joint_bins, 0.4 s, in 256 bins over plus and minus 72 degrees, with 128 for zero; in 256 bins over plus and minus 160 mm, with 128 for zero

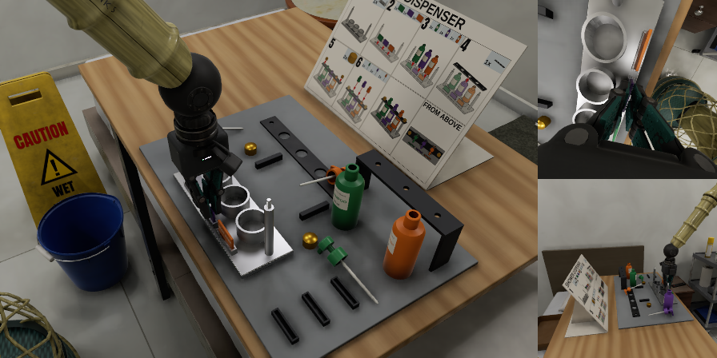R joints 149 -7 8 114 3 -34 -95, 662 -110 63, 0 0 -100, -97 -23 0, 8. Torso joints 516. Camera 592 -685 653, 22 69 -69, 95 -30 0

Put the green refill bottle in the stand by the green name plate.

130 128 128 128 128 126 128 31 128
